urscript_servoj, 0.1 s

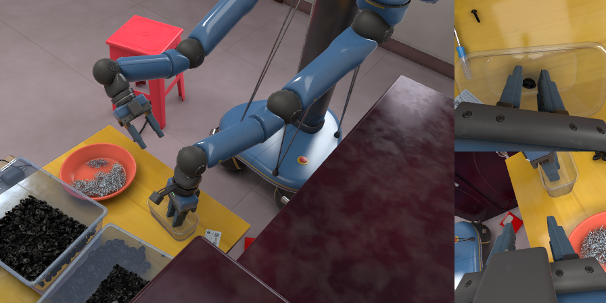R joints 2 52 57 53 -105 -66, 693 -63 657, -3 77 -63, 98 -9 -16, 50. L joints -7 60 34 2 -82 169, 772 125 541, 20 -6 -98, -30 -95 0, 26. Torso joints 258. Camera 1203 610 1522, -54 -42 -73, -68 73 9
servoj([0.0315, 0.9095, 0.9987, 0.9265, -1.8371, -1.1474]) # right
rq_move(118) # right
servoj([-0.1171, 1.0532, 0.5862, 0.0415, -1.4342, 2.9477]) # left
rq_move(185) # left
set_torso([0.258])

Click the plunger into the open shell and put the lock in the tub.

servoj([0.0314, 0.9091, 0.9999, 0.9266, -1.8374, -1.1471]) # right
servoj([-0.1165, 1.0442, 0.6442, 0.0414, -1.4826, 2.9492]) # left
rq_move(155) # left
